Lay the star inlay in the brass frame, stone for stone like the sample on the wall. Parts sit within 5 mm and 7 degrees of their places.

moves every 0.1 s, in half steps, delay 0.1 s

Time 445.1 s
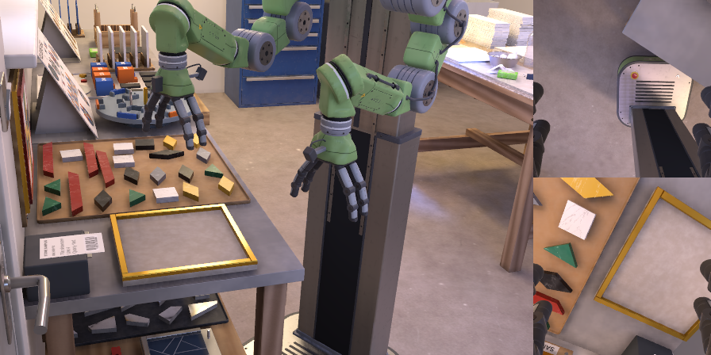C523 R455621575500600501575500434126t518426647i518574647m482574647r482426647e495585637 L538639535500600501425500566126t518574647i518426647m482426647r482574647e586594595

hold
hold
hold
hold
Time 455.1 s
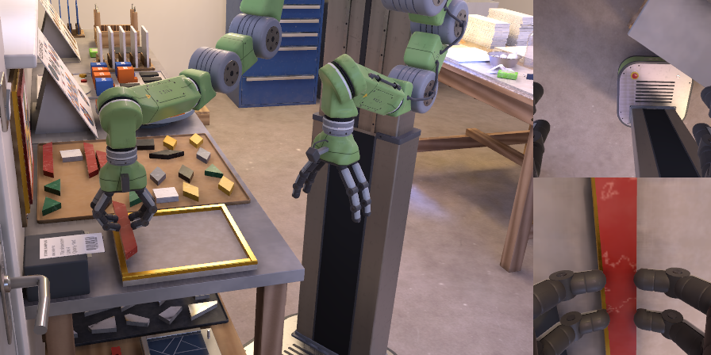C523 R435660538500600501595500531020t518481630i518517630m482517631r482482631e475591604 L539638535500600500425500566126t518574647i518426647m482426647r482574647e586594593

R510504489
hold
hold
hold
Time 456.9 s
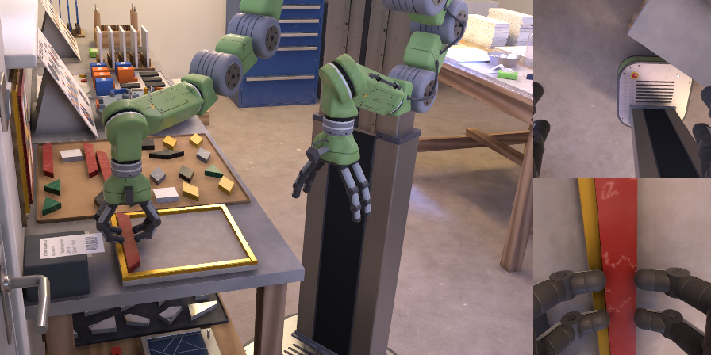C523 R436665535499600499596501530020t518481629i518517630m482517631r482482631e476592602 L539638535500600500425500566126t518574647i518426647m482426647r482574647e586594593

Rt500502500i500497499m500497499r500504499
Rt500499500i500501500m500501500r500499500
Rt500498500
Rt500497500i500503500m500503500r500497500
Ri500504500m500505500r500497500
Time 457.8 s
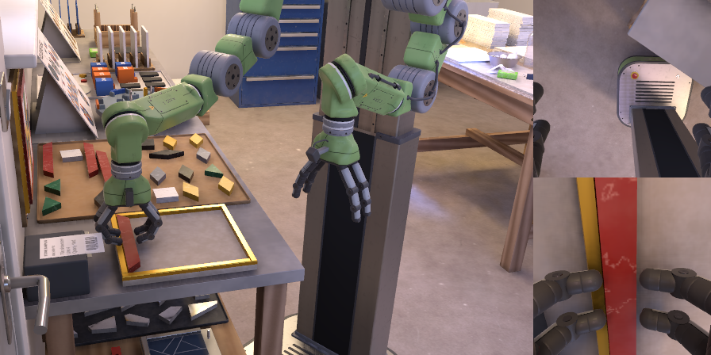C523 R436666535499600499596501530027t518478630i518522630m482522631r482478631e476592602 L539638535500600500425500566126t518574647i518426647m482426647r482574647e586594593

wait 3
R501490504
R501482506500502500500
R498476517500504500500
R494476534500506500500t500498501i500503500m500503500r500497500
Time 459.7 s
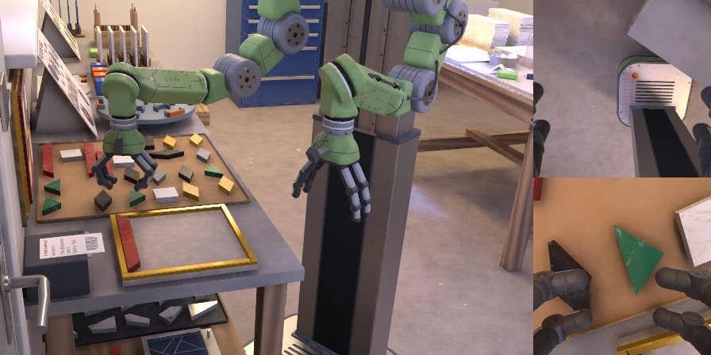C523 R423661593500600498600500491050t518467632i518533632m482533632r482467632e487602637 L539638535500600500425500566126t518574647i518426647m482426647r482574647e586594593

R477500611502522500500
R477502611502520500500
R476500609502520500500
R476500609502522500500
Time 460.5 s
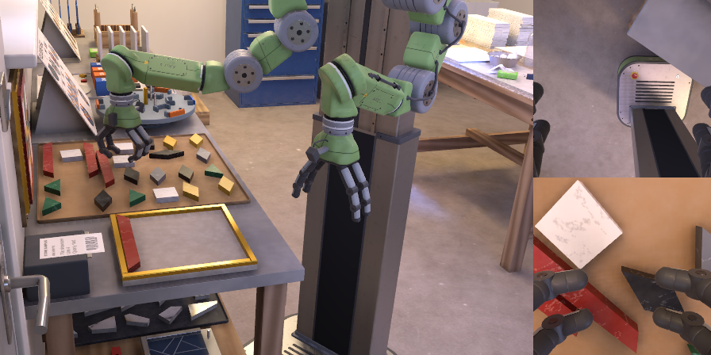C523 R413661639500600499592500461050t518467632i518533632m482533632r482467632e489601647 L539638535500600500425500566126t518574647i518426647m482426647r482574647e586594593

R489518552502510501500
R493512531502506501500
R500506515
R501502504
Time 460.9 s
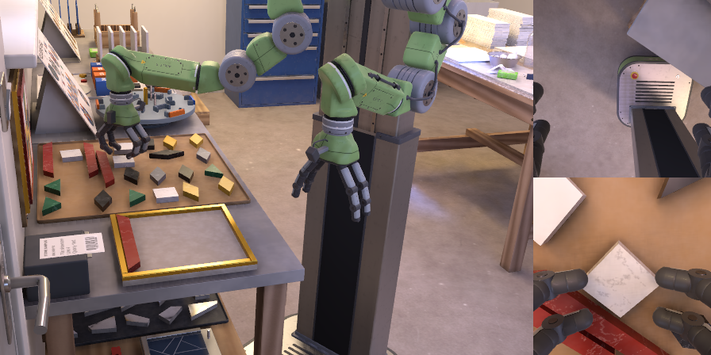C523 R410665651500600499588499453050t518467632i518533632m482533632r482467632e487602649 L539638536500600500425500566126t518574647i518426647m482426647r482574647e586594593

hold
hold
hold
hold
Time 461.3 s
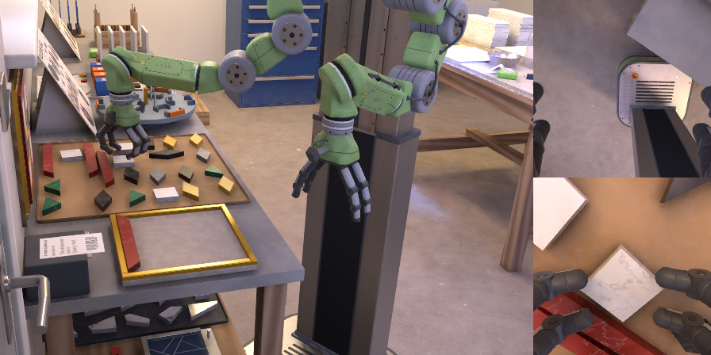C523 R410665652500600499588500453050t518467632i518533632m482533632r482467632e487602649 L539638535500600500425500566126t518574647i518426647m482426647r482574647e586594593

hold
R502498500
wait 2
R503506497
R505514495
R503518495
R501514498
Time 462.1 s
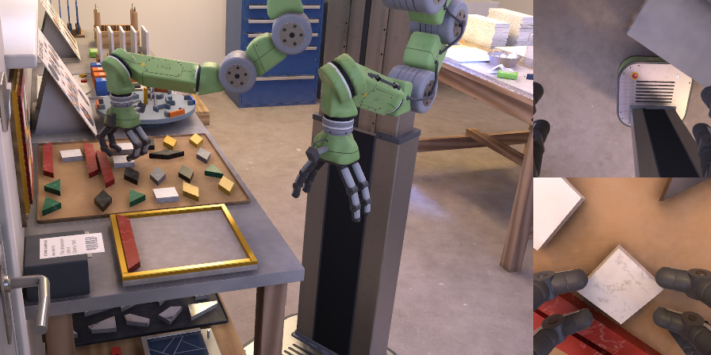C523 R410667651500600500588500453050t518467632i518533632m482533632r482467632e487603649 L539638535500600500425500566126t518574647i518426647m482426647r482574647e586594593

R502510500
hold
hold
hold
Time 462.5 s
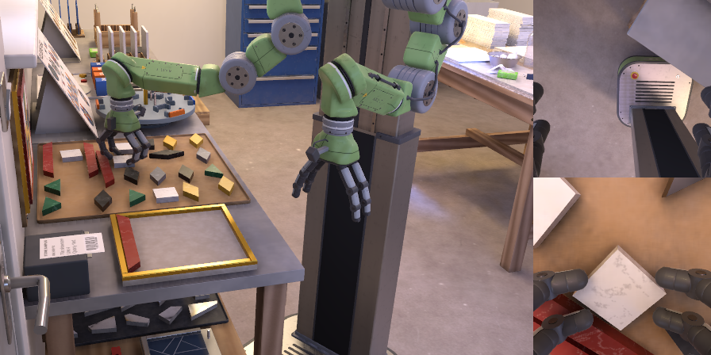C523 R410669651499600499588500453050t518467632i518533632m482533632r482468631e487603649 L539638535500600500425500566126t518574647i518426647m482426647r482574647e586594593

R502502501t500503499i500497499m500497499r500502500
Rt500505499i500495499m500495499r500505500
Rr500505499
Rt500498500i500496499m500496499
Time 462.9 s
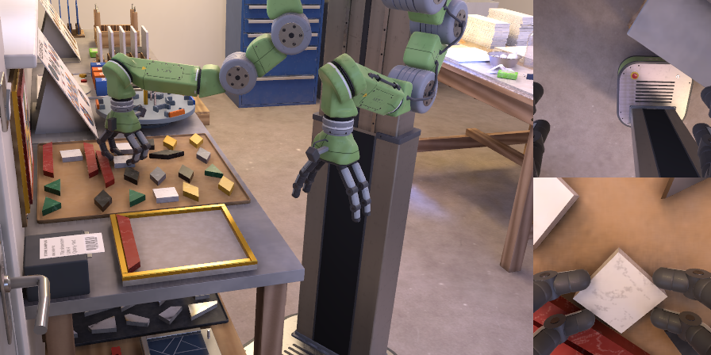C523 R410669651500600499588500453044t518470631i518530631m482530631r482470631e487603649 L539638535500600500425500566126t518574647i518426647m482426647r482574647e586594593

Ri500494499m500499499r500500499
Rt500504499i500496499m500496499r500504499
Rt500510497i500492497m500492497r500509497
Rt500513496i500488494m500488495r500515494
Ri500486494m500486494r500515494
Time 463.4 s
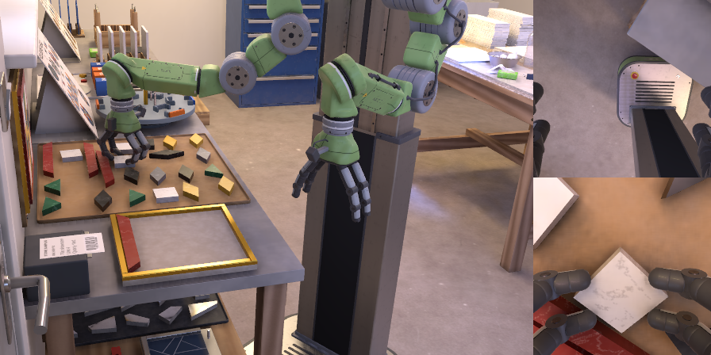C523 R410669651500600499588500453042t519470631i518528631m482529631r482471631e487603649 L539638535500600500425500566126t518574647i518426647m482426647r482574647e586594593

R502490500m500485494
R502478500m500486494
R503462495i500485493
R505452488
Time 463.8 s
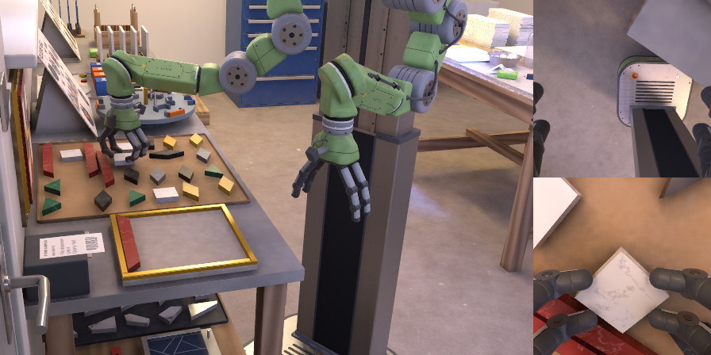C523 R410666651500600500588500453041t519471632i518528631m482529631r482471631e487603649 L539638535500600500425500566126t518574647i518426647m482426647r482574647e586594593

R511456472
R517470454
R525484430
R530494410
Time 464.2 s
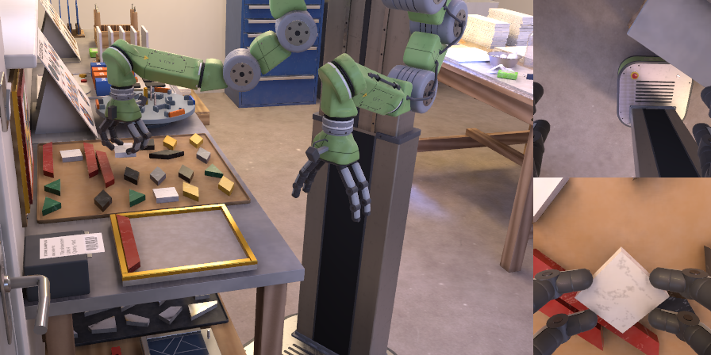C523 R413659643500600500588500453041t519471632i518528631m482529631r482471631e489601648 L539638535500600500425500566126t518574647i518426647m482426647r482574647e586594593

R534500398
R535500394
R536498392
R534498392
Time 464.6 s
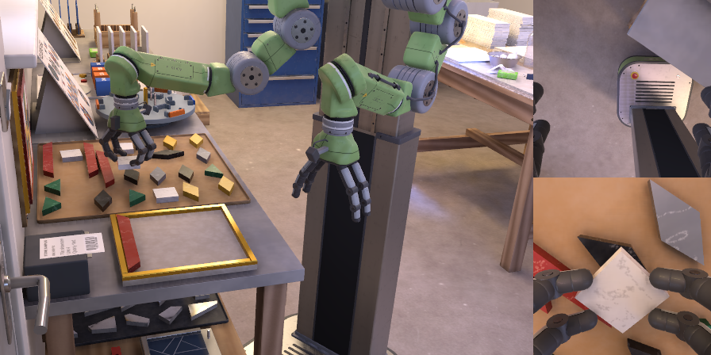C523 R420659621500600500588501453041t519471632i518528631m482529631r482471631e493602645 L539638535500600500425500566126t518574647i518426647m482426647r482574647e586594593

R534498392
R535498394
R535498394
R537500394
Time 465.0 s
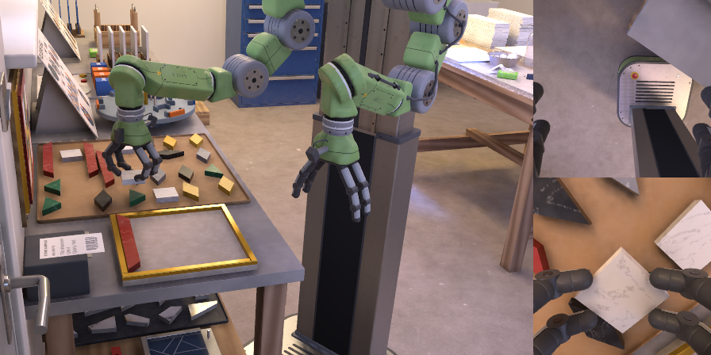C523 R427659598500600500588501453041t519471632i518528631m482529631r482471631e492603641 L539638535500600500425500566126t518574647i518426647m482426647r482574647e586594593

R536498392
R534496392498498499500
R535498394
R533498396
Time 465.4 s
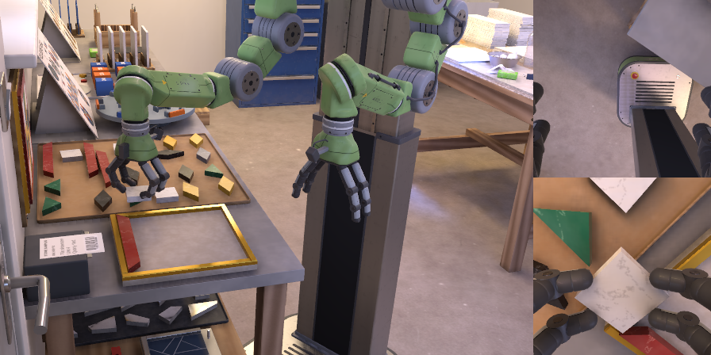C523 R434659575500600500589500454041t519471632i518528631m482529631r482471631e488603632 L539638535500600500425500566126t518574647i518426647m482426647r482574647e586594593

R530502408
R524504426
R516508450i500486494
R509508471
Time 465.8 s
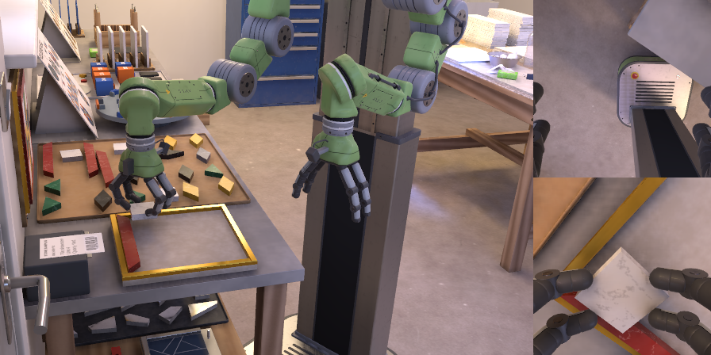C523 R440660557500600500589500454041t519471632i518528631m482529631r482471631e484601621 L539638535500600500425500566126t518574647i518426647m482426647r482574647e586594593

R505506486
hold
R500498502
hold
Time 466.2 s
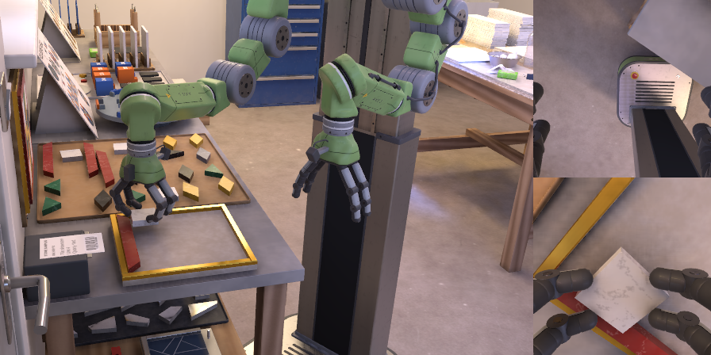C523 R441661554500600500589500454041t519471632i518528631m482529631r482471631e484601618 L539638535500600500425500566126t518574647i518426647m482426647r482574647e586594593

hold
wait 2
R501498504
hold
hold
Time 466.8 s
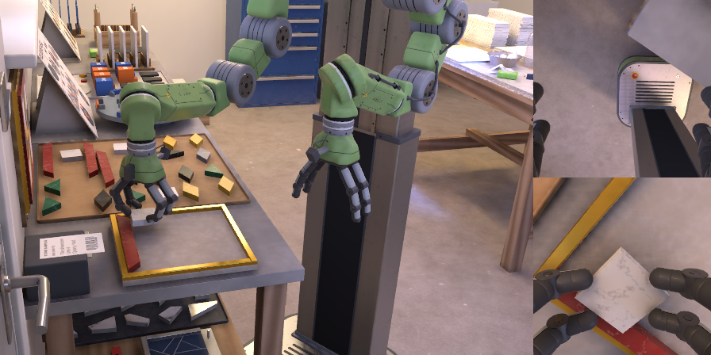C523 R441661554500600499589499454041t519471632i518528631m482529631r482471631e484601618 L539638535500600500425500566126t518574647i518426647m482426647r482574647e586594593

R500498502
hold
R500500500
R498502500502498501500
R499504502
R500508502
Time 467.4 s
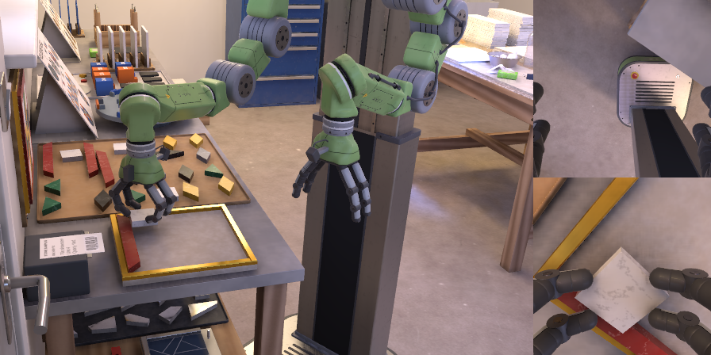C523 R440662554500600501589501455041t519471632i518528631m482529631r482471631e483601618 L539638535500600500425500566126t518574647i518426647m482426647r482574647e586594593

R500510502
R500512502
R500512502
R502508501
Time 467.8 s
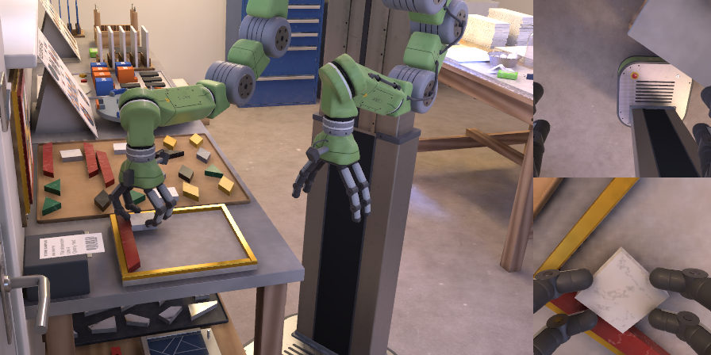C523 R440664554500600501589501455041t519471632i518528631m482529631r482471631e483602618 L539638535500600500425500566126t518574647i518426647m482426647r482574647e586594593

R502504501t500506498i500493498m500493498r500507498
R500500502t500499500i500499500m500499500r500501500
Ri500501500m500501500r500499500
Rt500498500i500502500m500502500r500498500
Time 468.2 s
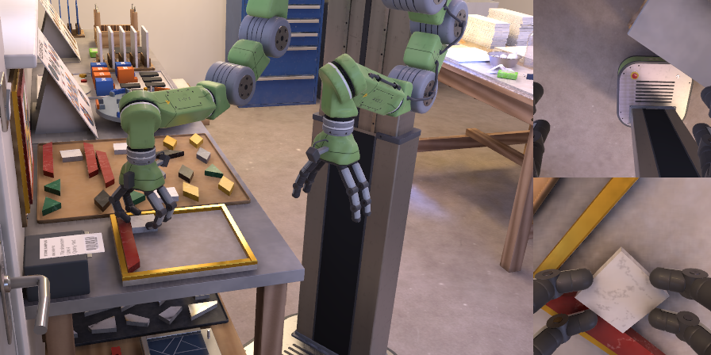C523 R440665554500600501589501455042t519471632i518529632m482529631r482471631e483602618 L539638535500600500425500566126t518574647i518426647m482426647r482574647e586594593

Rt500497500i500503500m500503500r500497500
Rt500497501i500504500m500503501r500496501
Rr500496502
Rr500496502
Rt500499500m500501500
Rr500496501
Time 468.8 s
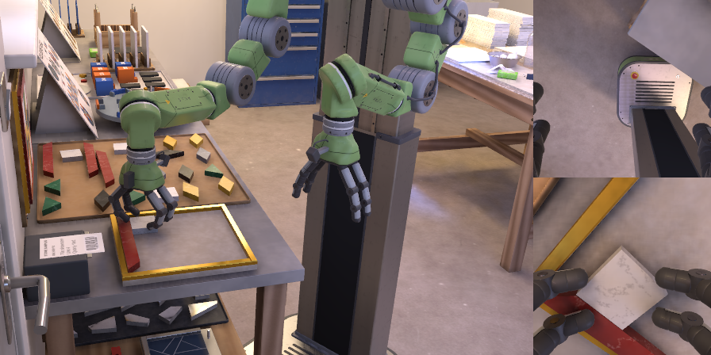C523 R440665554499600501589501455050t519467633i518533631m482532632r482468631e483602618 L539638535500600500425500566126t518574647i518426647m482426647r482574647e586594593

Rr500496501
Rr500496501
hold
R500496502
R500488502
R498482507500498498500
R492480518500494498500t500501499r500502499
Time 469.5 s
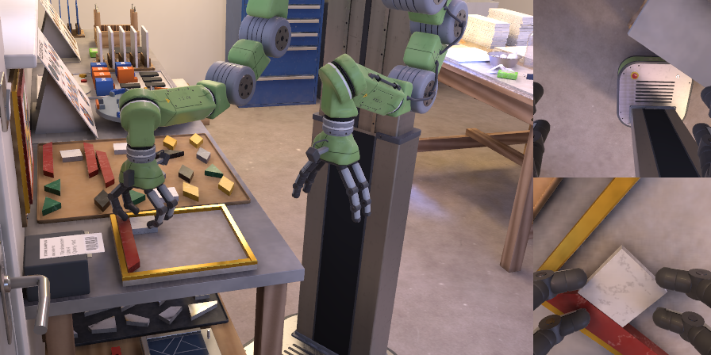C523 R440664554500600501589501455050t519467632i518533631m482533632r482465632e483602618 L539638535500600500425500566126t518574647i518426647m482426647r482574647e586594593

R485484537500488500500t500506498i500495499m500495499r500507498
R475490554500482500500
R465496571500476500500t500504499r500506499
R458500585500472500500t500502500i500495500m500495500r500505500
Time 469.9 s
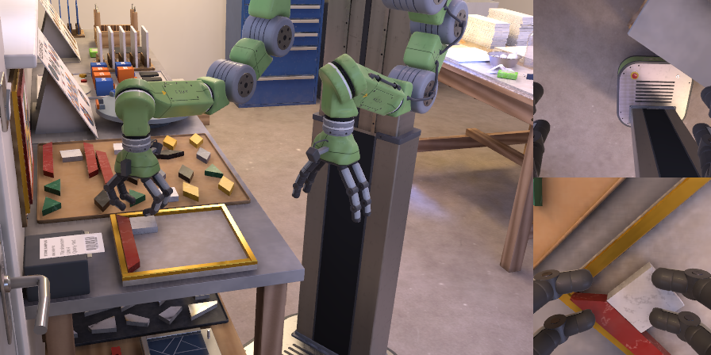C523 R436661563500600500594500465041t519472631i518529631m482529631r482470631e484602622 L539638535500600500425500566126t518574647i518426647m482426647r482574647e586594593

R456500594500470500500t500504500i500495500m500495500r500505500
R455500596500468500500t500502500i500499500m500499500r500501500
R452498595500468500500t500504499i500496498m500496498r500504498
R454498594502468501500t500502500i500498500m500499500r500502500
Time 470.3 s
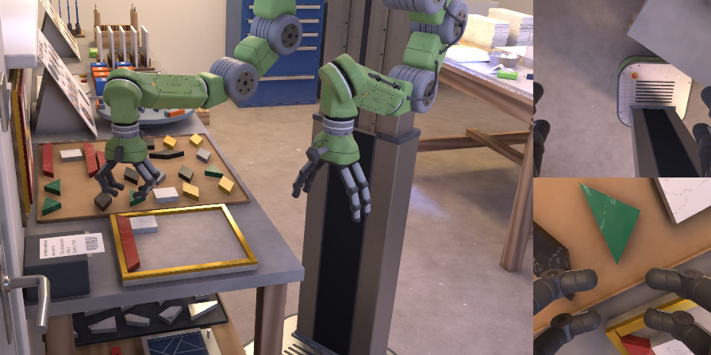C523 R426661583501600499599499487035t519475631i518525631m482525631r482474630e485603632 L539638535500600500425500566126t518574647i518426647m482426647r482574647e586594593

R454500594502468501500t500501499i500495498m500495498r500505498
R455500596500468502500t500500501i500500501m500500501r500500501
R454500594500468500500t500501499i500497499m500497499r500503499
R456502594502468500500t500500501i500502501m500501501r500499501
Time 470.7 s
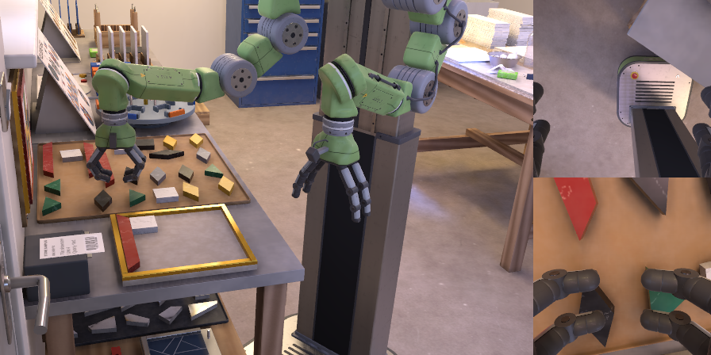C523 R416661603500600499599500510030t519476630i518522630m482522630r482478630e484602638 L539638535500600500425500566126t518574647i518426647m482426647r482574647e586594593

R458504585502472501500r500499501
R466512571500476502500i500502501m500502501
R476516552500482502500
R486514535502488501500
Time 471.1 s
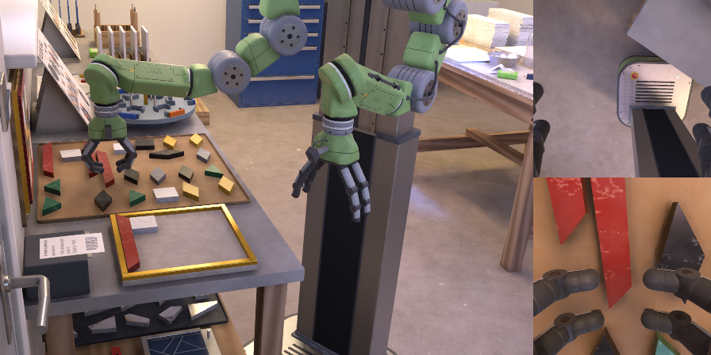C523 R407663620501600499595499530031t519476631i518523630m482523630r482477630e481601641 L539638535500600500425500566126t518574647i518426647m482426647r482574647e586594593

R492508518502494501500
hold
hold
hold
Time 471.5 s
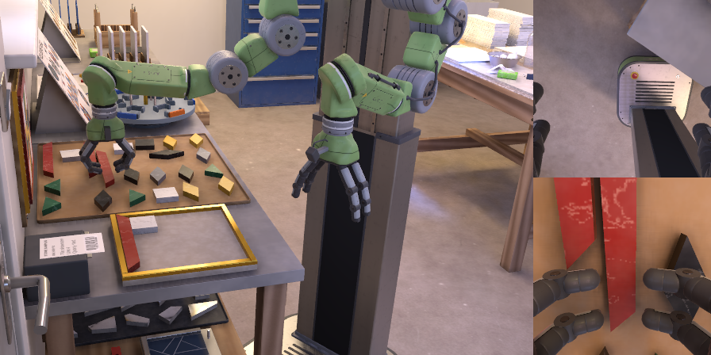C523 R405665623500600500594500533031t519476631i518524630m482523631r482477631e480601642 L539638535500600500425500566126t518574647i518426647m482426647r482574647e586594593

hold
hold
R504498499
hold
hold
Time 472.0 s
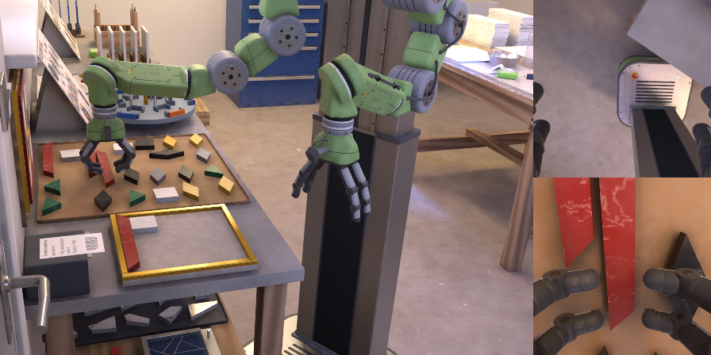C523 R406665623500600500594500533031t519476631i518524630m482523631r482477631e480601642 L539638535500600500425500566126t518574647i518426647m482426647r482574647e586594593

hold
R502506501
R500514502
R500516502
R500514500
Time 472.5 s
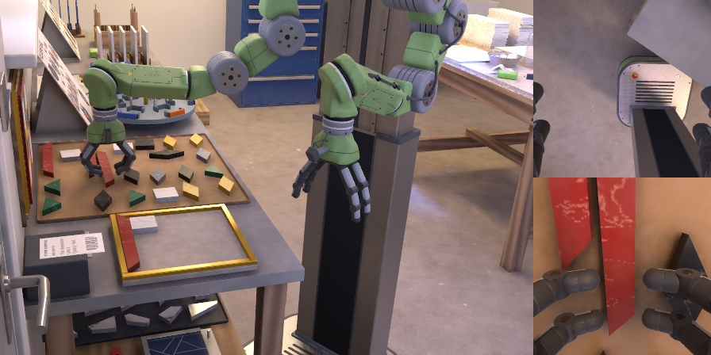C523 R406667623500600500594500533031t519476631i518524630m482523631r482477631e480602642 L539638535500600500425500566126t518574647i518426647m482426647r482574647e586594593

R502510500
hold
hold
R502498501t500504500i500497500m500497500r500503500
Rt500506500i500495500m500495500r500505500
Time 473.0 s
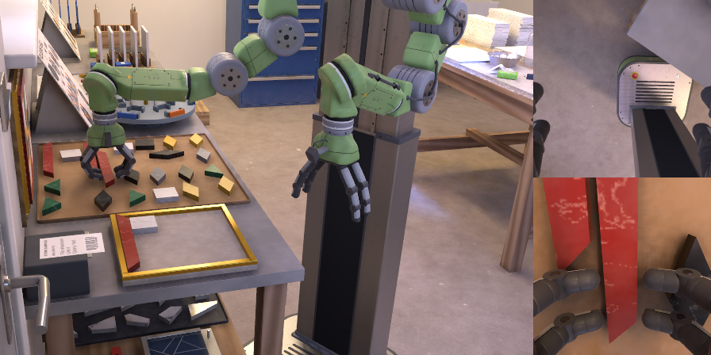C523 R406669623500600500594500533031t519476631i518524630m482524631r482477631e480603642 L539638535500600500425500566126t518574647i518426647m482426647r482574647e586594593

Rm500495500
Ri500495500m500495500r500505500
Rt500497499i500495500m500495500r500505500
Ri500495500m500499500r500505500
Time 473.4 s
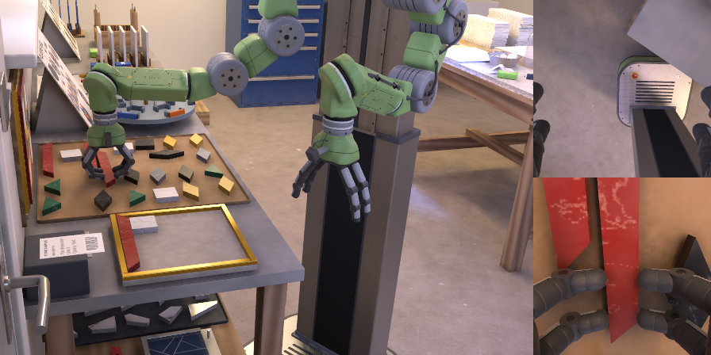C523 R406669623500600500594500533021t519482631i518518631m482519631r482482631e480603642 L539638535500600500425500566126t518574647i518426647m482426647r482574647e586594593

Rt500500499i500498499m500497499r500503499
Rt500504499i500495497m500495497r500506497
hold
hold
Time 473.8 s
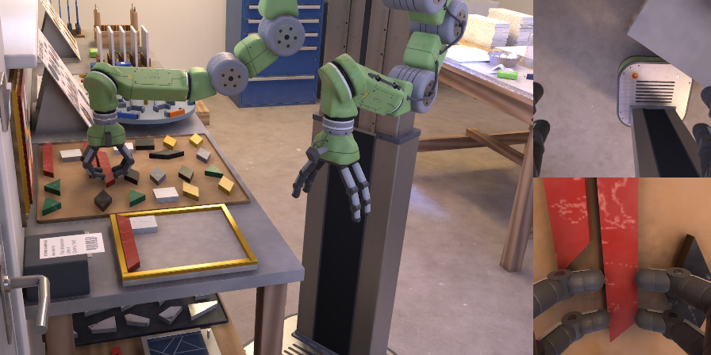C523 R406669623500600500594500533020t519481630i518517631m482517631r482482631e480603642 L539638535500600500425500566126t518574647i518426647m482426647r482574647e586594593

Rt500502499i500494497m500494497r500507497
Rt500503498m500493496r500508496
Ri500493496m500492496
R507500502t500504498i500492496r500509495
R512500505i500491495m500491495r500510495
R516500506t500505498i500490495m500490495r500511495
R516500506t500504498i500492496m500492496r500509496
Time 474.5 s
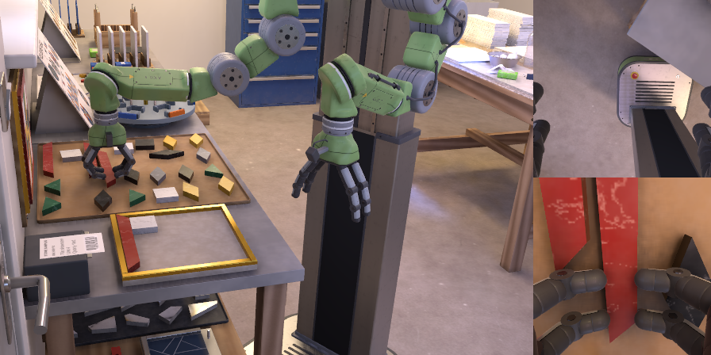C523 R407669623500600500594500533020t519481630i518517630m482517630r482482631e481603643 L539638535500600500425500566126t518574647i518426647m482426647r482574647e586594593

Rt500501499i500497499m500497499r500503499
Rt500499500i500501500m500501500r500499500
R502500501t500498500i500502500
Rt500497500i500503500m500503500r500498500
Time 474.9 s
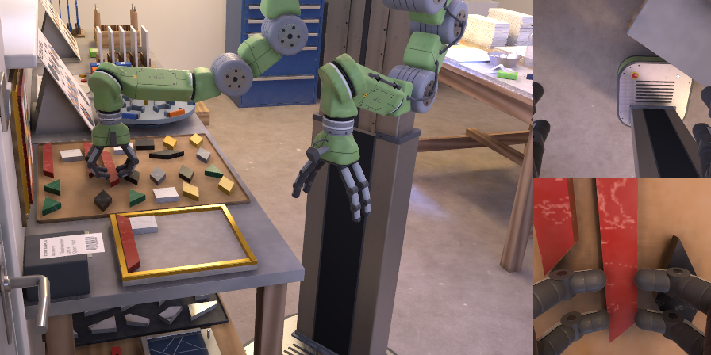C523 R408669624500600500594500533020t519481630i518517630m482517630r482482631e483603643 L539638535500600500425500566126t518574647i518426647m482426647r482574647e586594593

Rt500497500i500503500m500503500r500497500
Ri500504500m500504500r500496500
hold
Rt500499501
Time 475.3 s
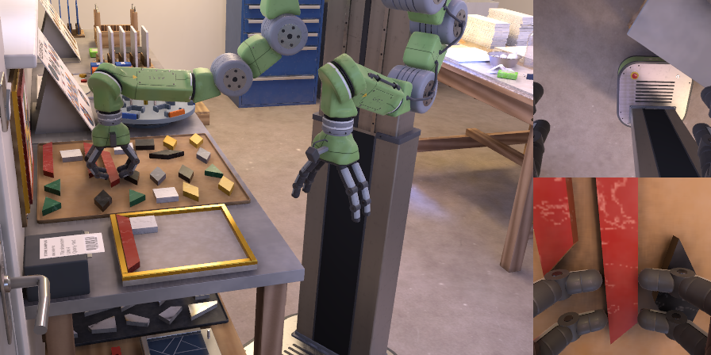C523 R408669624500600500594500533026t519478630i518520630m482520630r482479631e483603643 L539638535500600500425500566126t518574647i518426647m482426647r482574647e586594593

hold
Ri500501500m500501500
R502492500
R502484501
R500478508
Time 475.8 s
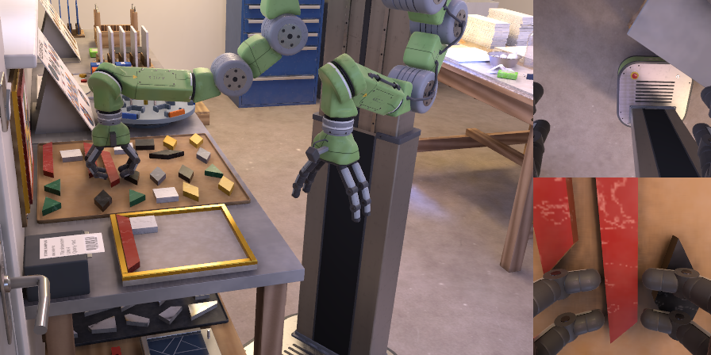C523 R408669624500600500594500533030t519477631i518523631m482523631r482477631e483603643 L539638535500600500425500566126t518574647i518426647m482426647r482574647e586594593

R496478517
R488486534
R484494550
R481498556
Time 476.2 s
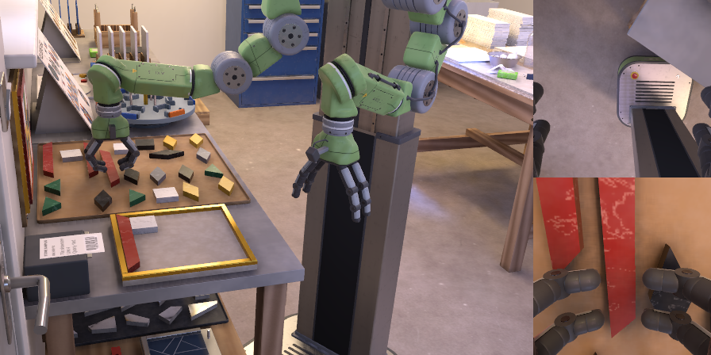C523 R407665628500600500594500533030t519477631i518523631m482523631r482477631e482602644 L539638535500600500425500566126t518574647i518426647m482426647r482574647e586594593

R481498554
R486500541
R492500525
R499500511
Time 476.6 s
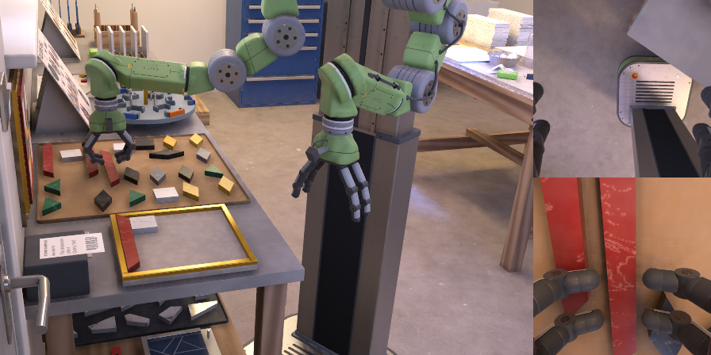C523 R403665638500600500594500533030t519477631i518523631m482523631r482477631e480601646 L539638535500600500425500566126t518574647i518426647m482426647r482574647e586594593

R503498503
hold
hold
R502506501500498500500r500499500
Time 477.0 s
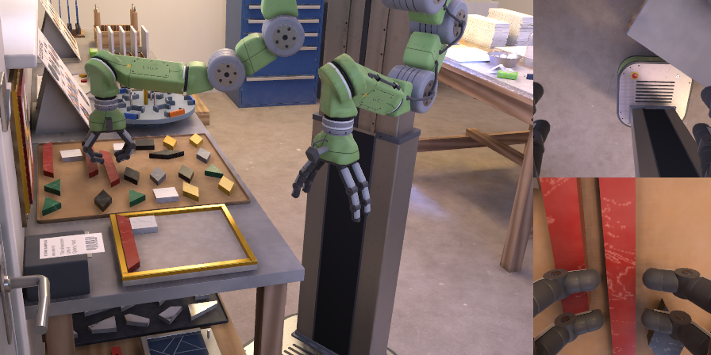C523 R403665640500600500594500533030t519477631i518523631m482523631r482477631e479601646 L539638535500600500425500566126t518574647i518426647m482426647r482574647e586594593

R502514501
R502518501
R500514502
R500508500
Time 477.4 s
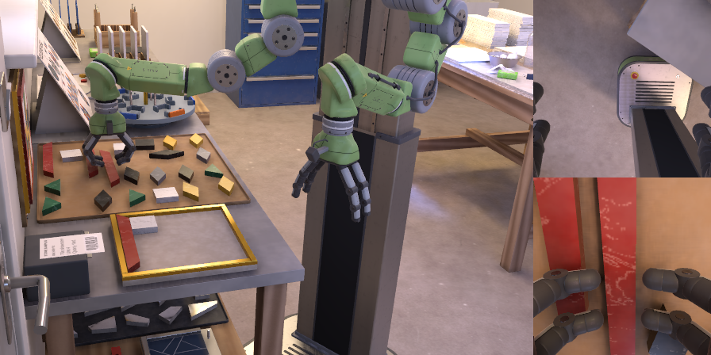C523 R403668640501600500594499534030t519477631i518523631m482523631r482476631e479602646 L539638535500600500425500566126t518574647i518426647m482426647r482574647e586594593

R502504500t500503500i500497500m500497500r500503500
Rt500505500i500495500m500495500r500505500
Ri500495500r500505500
Rt500503500i500495500m500495500r500505500
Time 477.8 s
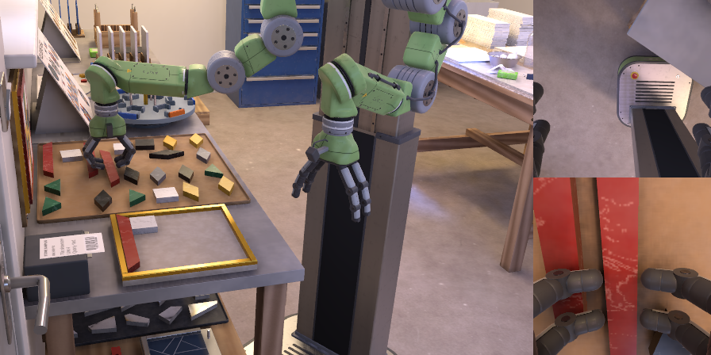C523 R403669640500600500594500534025t519480630i518521631m482521631r482478631e479602646 L539638535500600500425500566126t518574647i518426647m482426647r482574647e586594593

Rt499498500i500495500m500495500r500505500
Ri500495500m500498500r500501500
R502500501t500501499i500496498m500496498r500505498
Rt500503498i500495497m500495497r500506497
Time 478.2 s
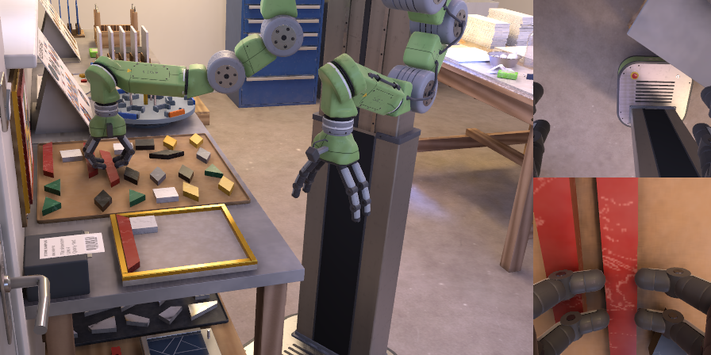C523 R403669640500600500594500534021t518480631i518517631m482517631r482481631e479602646 L539638535500600500425500566126t518574647i518426647m482426647r482574647e586594593

hold
hold
R500498502t500502499i500494497m500494497r500507497
R500490502t500503499r500508497
R502480500i500493496m500493496r500509496
